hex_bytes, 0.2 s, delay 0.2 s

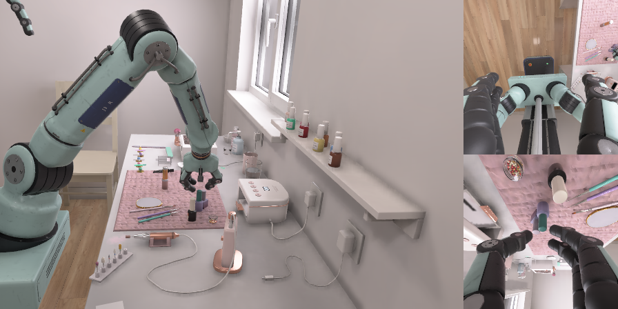R -70 521 1199, -1 84 54, -100 -1 -1, 30, tips 0 -27 177, 15 26 178, -15 26 178. L -664 42 1100, 0 100 0, 98 0 18, 152, tips 0 92 177, 15 -91 178, -15 -91 178. Camera 629, 2 32 95, 100 -7 0

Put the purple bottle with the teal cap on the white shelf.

8287FD84E800800800CCE800800800800800800800800800800800800800800800000800800800800800800800800800
